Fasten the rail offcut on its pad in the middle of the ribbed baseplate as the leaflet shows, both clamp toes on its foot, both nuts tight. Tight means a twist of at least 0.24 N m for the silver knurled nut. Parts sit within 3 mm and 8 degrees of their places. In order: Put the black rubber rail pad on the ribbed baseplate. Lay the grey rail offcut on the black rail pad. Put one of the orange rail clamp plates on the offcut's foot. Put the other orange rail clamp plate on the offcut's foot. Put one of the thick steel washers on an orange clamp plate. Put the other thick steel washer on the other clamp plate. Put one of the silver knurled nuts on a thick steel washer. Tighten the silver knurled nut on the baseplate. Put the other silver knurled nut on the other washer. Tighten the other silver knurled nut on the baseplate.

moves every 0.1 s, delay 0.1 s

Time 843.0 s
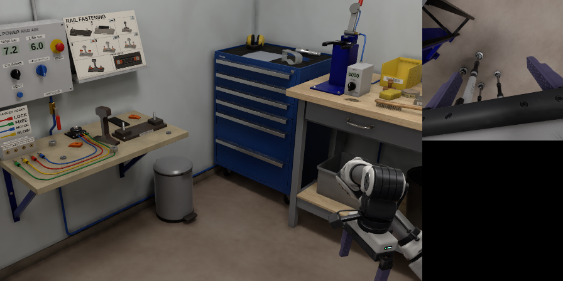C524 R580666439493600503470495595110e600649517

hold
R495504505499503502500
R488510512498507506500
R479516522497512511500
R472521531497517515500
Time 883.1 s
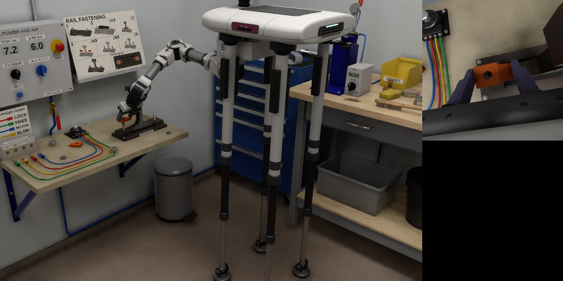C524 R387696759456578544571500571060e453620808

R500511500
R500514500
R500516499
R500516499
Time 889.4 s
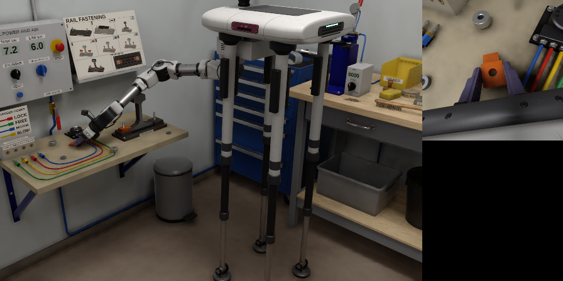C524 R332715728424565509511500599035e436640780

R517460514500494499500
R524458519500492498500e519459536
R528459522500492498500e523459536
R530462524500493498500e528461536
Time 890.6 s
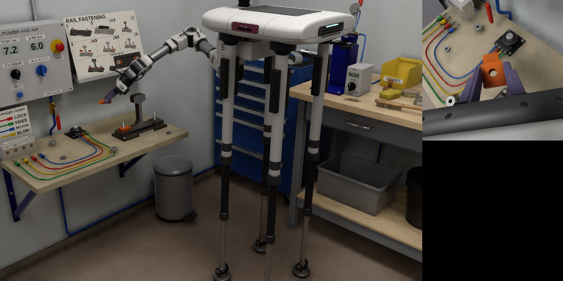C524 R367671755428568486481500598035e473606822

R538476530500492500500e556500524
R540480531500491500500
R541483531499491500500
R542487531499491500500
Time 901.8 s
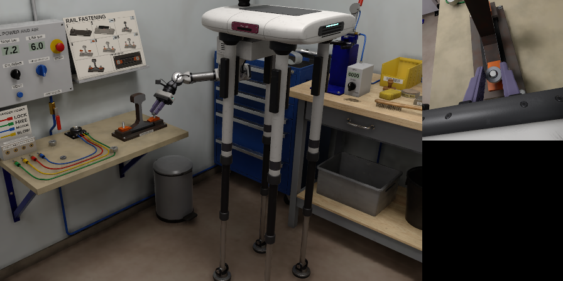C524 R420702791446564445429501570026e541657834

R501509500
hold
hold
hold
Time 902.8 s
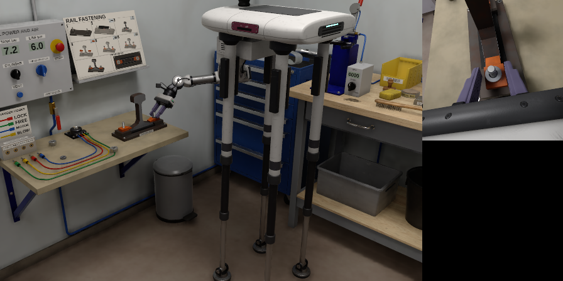C524 R420706791446564445429500570039e542659833

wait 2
R503493502
R507485504
R512477504
R516473501
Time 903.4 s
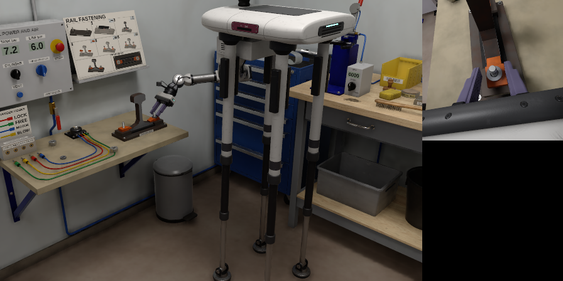C524 R422703792446564445429500570039e543658833

R519473496
R519476493
R515483493
R511489495
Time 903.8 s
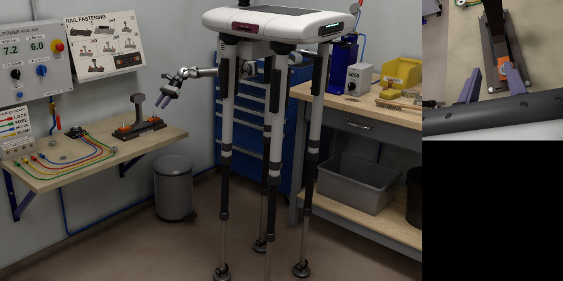C524 R429691791446564445429500571039e551652832

R506494497
hold
hold
hold
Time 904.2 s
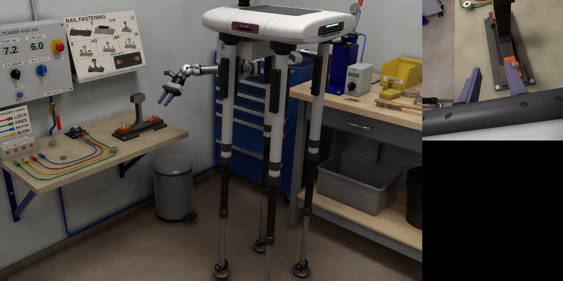C524 R432688789446564445429500570039e554650831

B499501500
B497505500
B494511500
B490517500
B487522500
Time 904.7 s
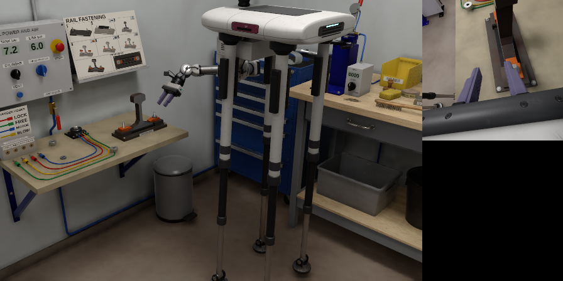C524 R432688788446563445429500570039e553650829

B484526500
B482530500
B479534500
B478538500
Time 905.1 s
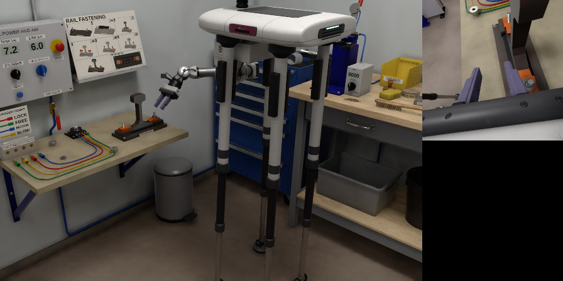C524 R429688775446563445429500570039e550650817

B476540500
B475542500
B475543500
B475543500
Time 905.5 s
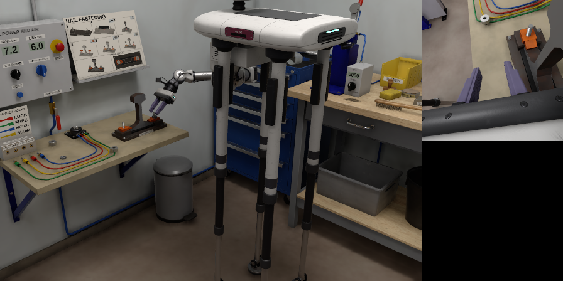C524 R425688758446564445429500570039e546650798

B475542500
B475541500
B477539500
B478537500
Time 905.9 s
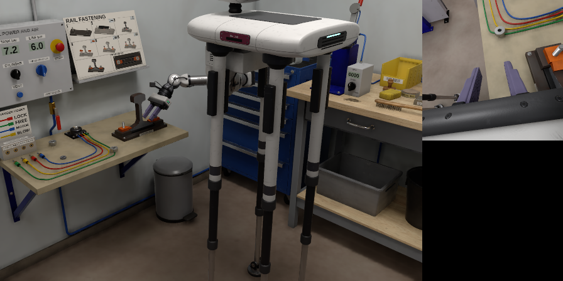C524 R419688735446564445429500570039e541650777

B480533500
B483529499
B486524499
B489520500
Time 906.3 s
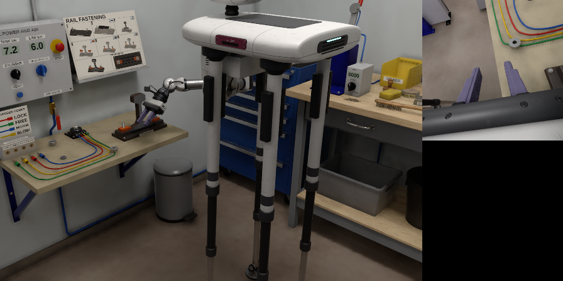C524 R416688720446564445429500570039e537650761

B491514501
B495509500
hold
hold
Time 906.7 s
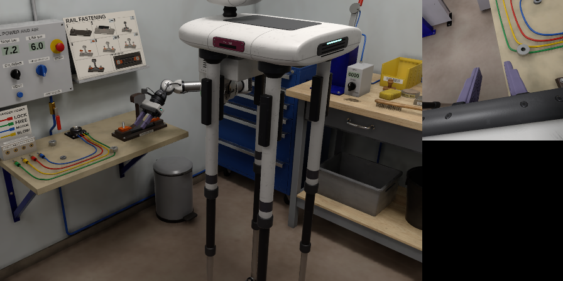C524 R414688711446564445429500570039e535650754

hold
hold
hold
hold
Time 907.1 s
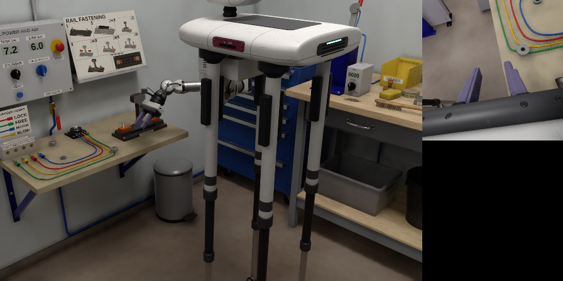C524 R414688712446564445429500571039e535650754

R489501498500503500521
R477503495500507500500
R464503492500510500500
R455502491500513500500
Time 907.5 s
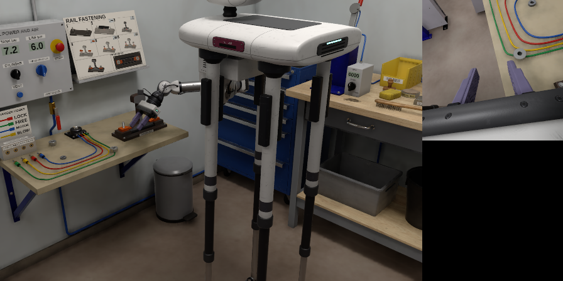C524 R407689710442564449434501575056e532649755

R449503489500515500500
R447503489500515500500e444485511
R447503489500515500500e445499506
R447504489500516501500
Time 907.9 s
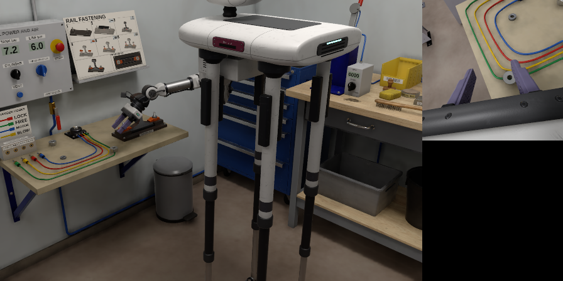C524 R385690706434564462451501587060e511642761

R447506489501517501500
R447507489501516500500
R447509489500516500500
R448511490500516501500
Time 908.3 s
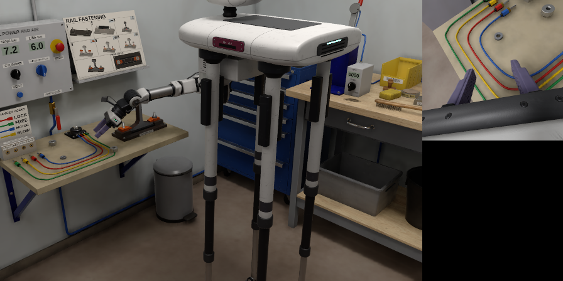C524 R363693700427564478471501596060e488651759

R449514490501517501500e448526476
R450516491501516500500
R454517491500515500500
R460519493500514500500
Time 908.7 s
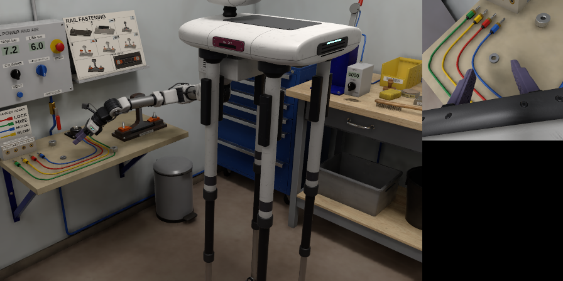C524 R342699696424564495493500600060e465661749

R471517496501511500500
R482514499501508500500
R491508500
R497503500
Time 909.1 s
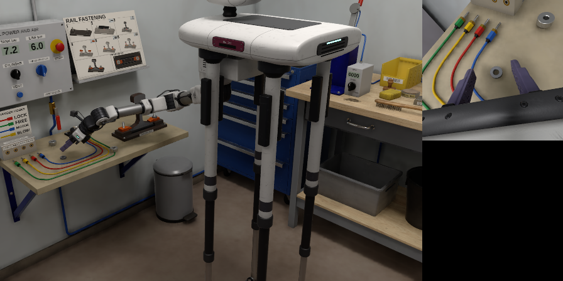C524 R331706694424565505506500600060e453667738

hold
hold
R497508501500500500485
R495517502
R493522501
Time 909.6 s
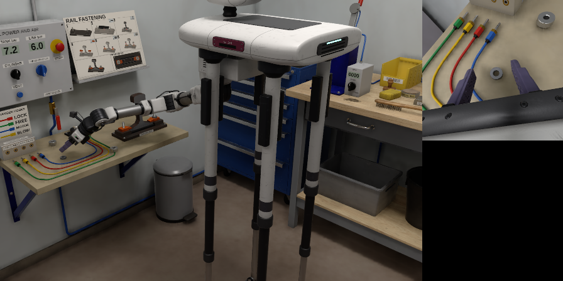C524 R330707694424564506508500600060e452668737

R493521501e497507494
R493518501e496505494
R494514501e497504495
R497508500e499503497
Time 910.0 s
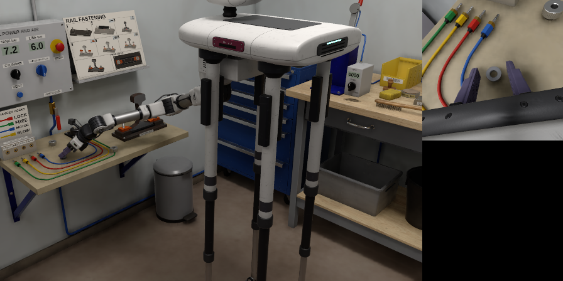C524 R327716694424564506508500600045e451671735

Re500501500
hold
hold
hold
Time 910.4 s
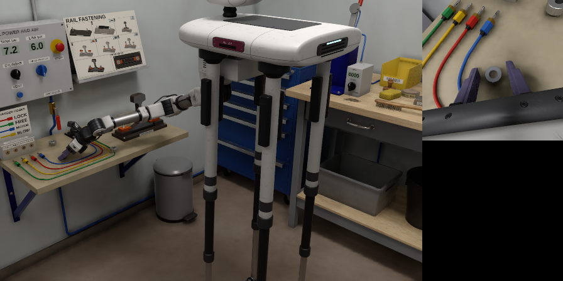C524 R326718694424564506508500600045e450672734

hold
R500500500500500501460
R500500500500500501460
R500500500500500500460
hold
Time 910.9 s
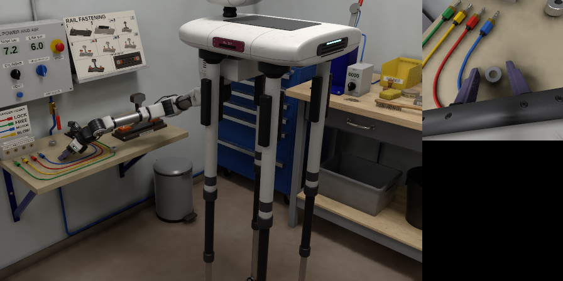C524 R326718694423564506508500600041e451672734

R500500500500500500466
hold
hold
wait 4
R500489500
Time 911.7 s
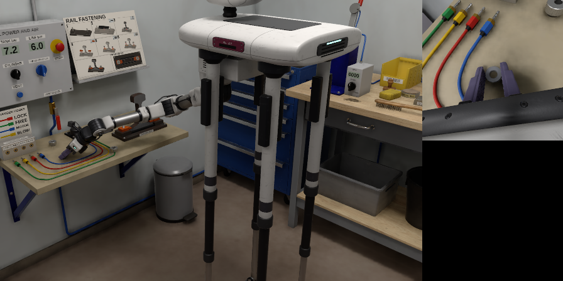C524 R326718694423564506508500600026e450672734

R501479502500501500500
R511473511500503500500
R523475520500505500500e519491518
R532481529500507500500e529495522
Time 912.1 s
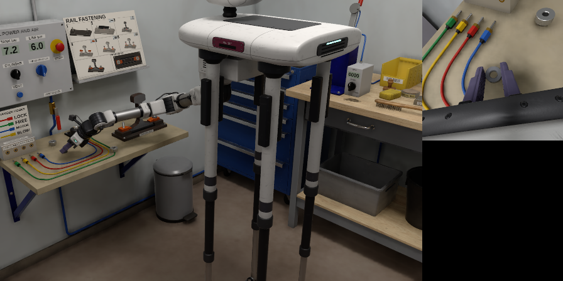C524 R329710697424564508511500599026e452670736

R538489532500507500500e536500521
R541494534499507500500e540504519
R541494534499507499500e541503517
R541494534500507499500e541502515
